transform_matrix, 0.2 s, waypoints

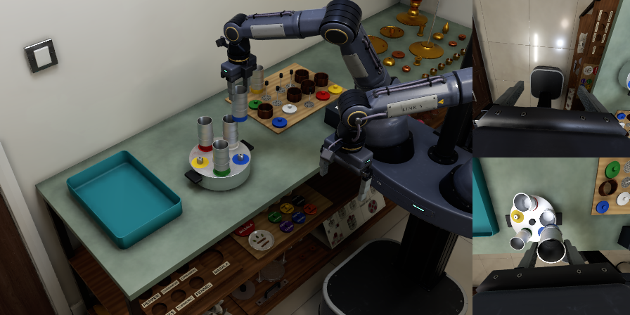R 341 -534 1097, 0 0 -100, -100 -5 0, 52. L 445 -33 1129, 0 0 -100, 0 -100 0, 110. Base. Camera 1230 483 2011, -49 -57 -66, -75 66 -2
right matrix: 0.055 -0.998 0.000 0.341 -0.998 -0.055 -0.004 -0.534 0.004 0.000 -1.000 1.097; gripper: 0.052
left matrix: 1.000 0.000 -0.002 0.445 0.000 -1.000 0.003 -0.033 -0.002 -0.003 -1.000 1.129; gripper: 0.110
base: 0.000 0.000 0.000

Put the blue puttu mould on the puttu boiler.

right matrix: 0.051 -0.999 0.002 0.370 -0.999 -0.051 -0.003 -0.500 0.003 -0.002 -1.000 1.097; gripper: 0.042
left matrix: 1.000 0.000 -0.001 0.445 0.000 -1.000 0.001 -0.033 -0.001 -0.001 -1.000 1.129
